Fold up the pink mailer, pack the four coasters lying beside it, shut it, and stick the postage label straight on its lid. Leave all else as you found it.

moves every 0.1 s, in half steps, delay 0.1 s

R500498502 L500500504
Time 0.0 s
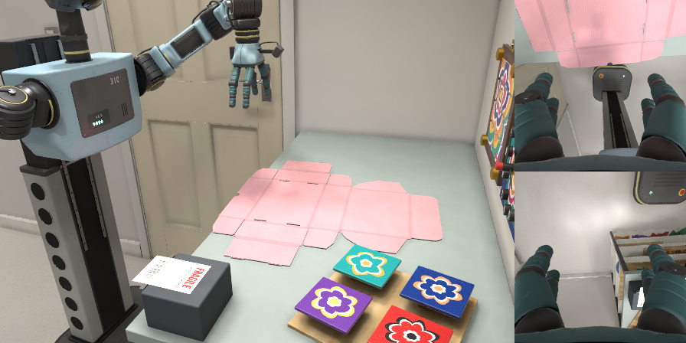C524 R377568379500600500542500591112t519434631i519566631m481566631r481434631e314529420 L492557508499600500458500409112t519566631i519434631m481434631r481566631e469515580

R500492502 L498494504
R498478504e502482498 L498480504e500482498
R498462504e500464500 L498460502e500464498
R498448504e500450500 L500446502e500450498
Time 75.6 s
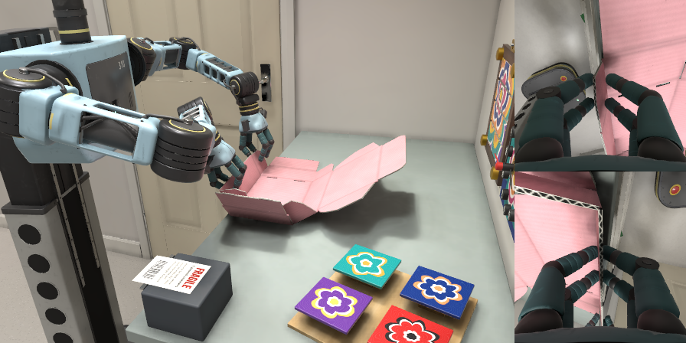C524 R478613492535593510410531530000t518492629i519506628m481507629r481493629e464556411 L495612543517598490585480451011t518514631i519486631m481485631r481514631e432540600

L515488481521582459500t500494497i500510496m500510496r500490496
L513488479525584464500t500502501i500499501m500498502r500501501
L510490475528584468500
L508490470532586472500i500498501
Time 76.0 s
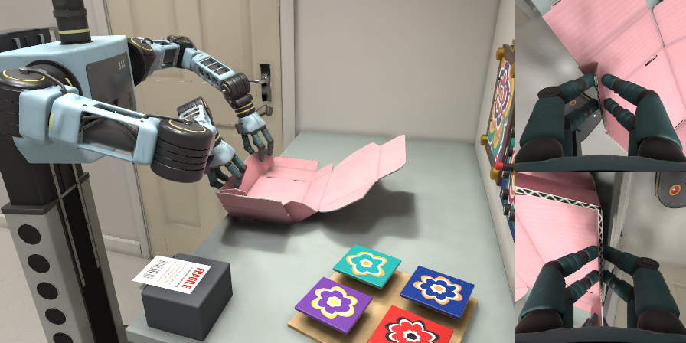C524 R478613492535593510410531530000t518492629i519506628m481507629r481493629e464556411 L498611541534594489549473417004t518509629i519488630m481492629r481512630e430539601

L506490466534586474500
L506490464534586476500
L504492464536584478500i500503499m500499500
L498494466534586478500
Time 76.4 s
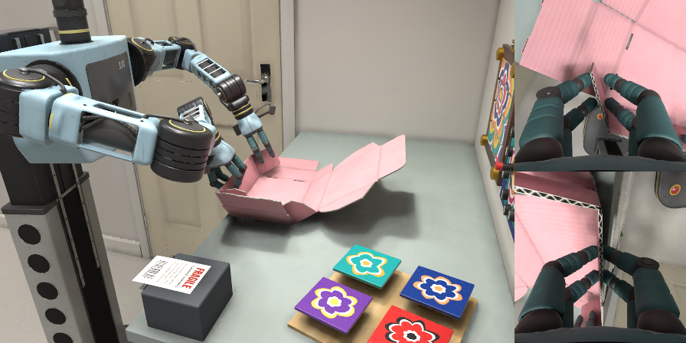C524 R478613492535593510410531530000t518492629i519506628m481507629r481493629e464556411 L500609536542590487500486401011t518512631i519485632m481488631r481514632e431540601

L492496467533586480500i500504499
L486498467531588480500
L484500469531588482500i500505498
L482500469531588482500r500498499
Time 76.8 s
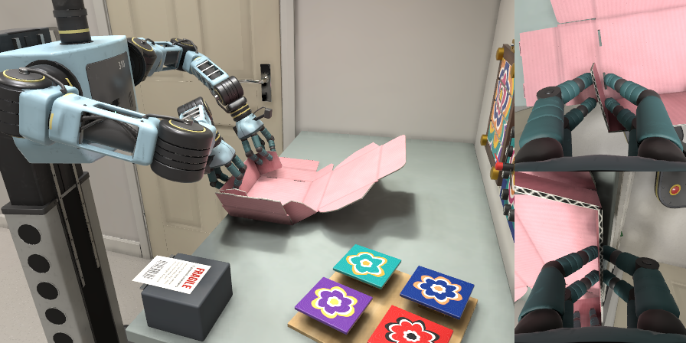C524 R478613492535593510410531530000t518492629i519506628m481507629r481493629e464556411 L500609530545588483452508413010t518512631i519485632m481487631r481514632e432541600

L482502471529584484500
L486502477521560487500
Rt500510495r500516491 L491500487513534493500i500503499
Lr500497499
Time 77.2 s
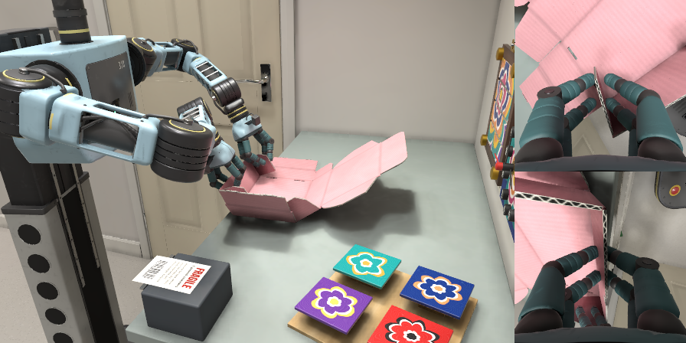C524 R478613492535593510410531530000t518492629i519506629m481509630r481495628e464556411 L497609526543587477420525446008t518512631i519487631m481487631r481514632e433542600

Rm500477487r500514492
L498500500r500496498
hold
L502500504494482504500t500503500i500501500m500498500r500497498
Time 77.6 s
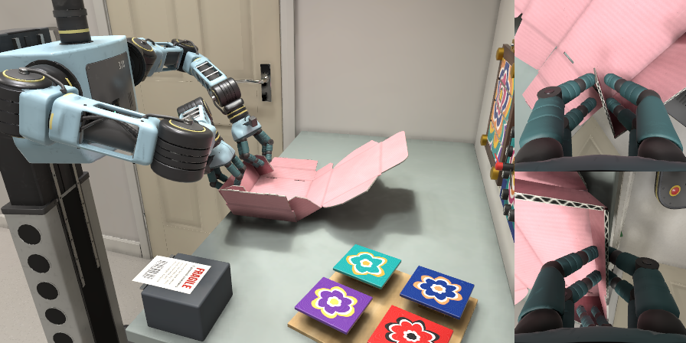C524 R478613492535593509410531530000t518492629i519506629m481509630r481495628e464556411 L497609525542587476417527451008t518512631i519488631m481487631r481515632e433542600

L505498510483450511500i500500499
Rt501511496m500476486 L511496517475420516500t500504500i500497500m500496500r500500498
L515496521471404520500m500497500e512502497
L513496521471404520500t500503500i500495500m500496500r500504500e517500493
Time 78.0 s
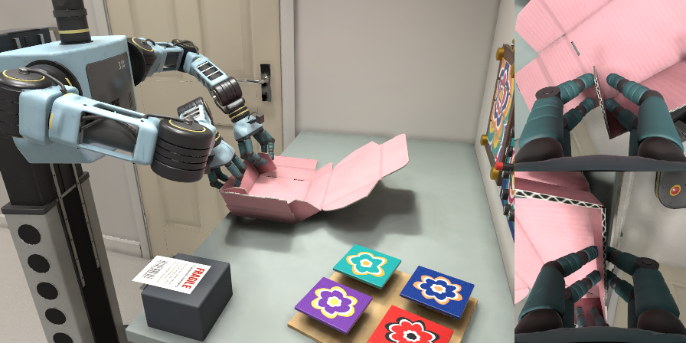C524 R478613492535593510410531530000t518492629i519506629m481508630r481494629e464556411 L498609527543588480434516427014t518516631i519486631m481485631r481513630e433542600

L511496519475414518500i500496500r500504501
L507496517483428515500t500503500i500496500m500497500r500505501
L503498516489442511500
L501498514493450510500t500503500i500498500m500497500r500504501
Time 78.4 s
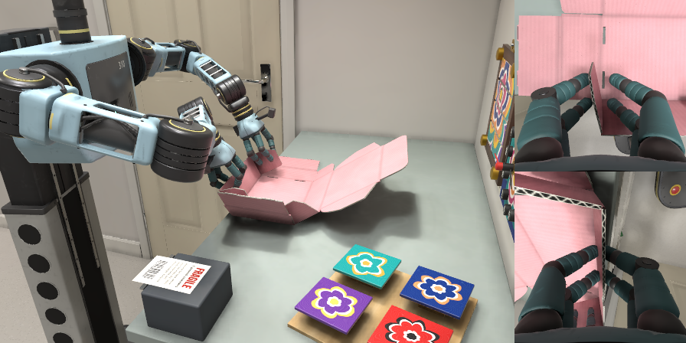C524 R478613492535593510410531530000t519492629i519506629m481507629r481494629e464556411 L500609531541590489475499403022t518519631i519481631m481481631r481518631e436542599

L501500512495454510500
L501500512497456510500t500503500i500497500m500497500r500503500
L501500512497456510500i500498500
L491488509497462508500t500503500i500497500m500497500r500503500
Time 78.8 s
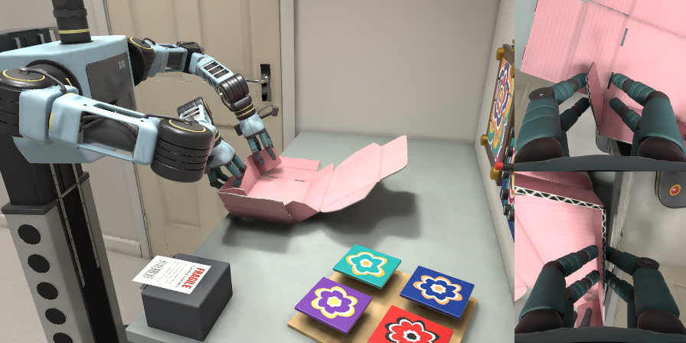C524 R478613492535593510410531530000t519492629i519506629m481507629r481494629e464556411 L501609534538592497502496400027t518522631i519478631m481478631r481521631e438544598

L472470506498470506500
L454448501498480504500t500503500i500497500m500497500r500503500
L442430496498488504500
L472430500491482513500t500502500i500497500m500497500r500504500
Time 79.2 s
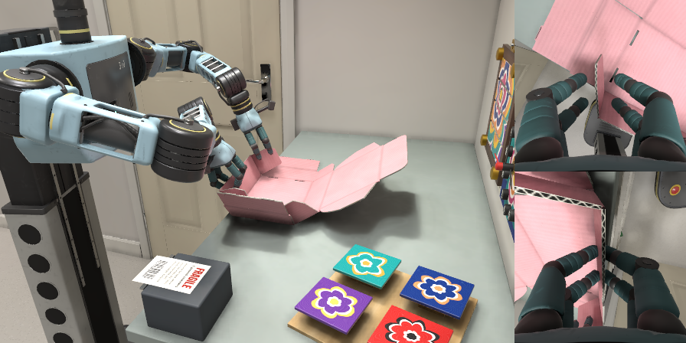C524 R478613492535593510410531530000t519492629i519506629m481507629r481494629e464556411 L496604535535594501519494402033t518525631i519476631m481475632r481524631e438543598

L531440514478466529500
L588452526463448542500t500502500i500497500m500497500r500503500
L620458532454438549500t500502500
L630462531452432551500t500503500i500497500m500497500r500503500
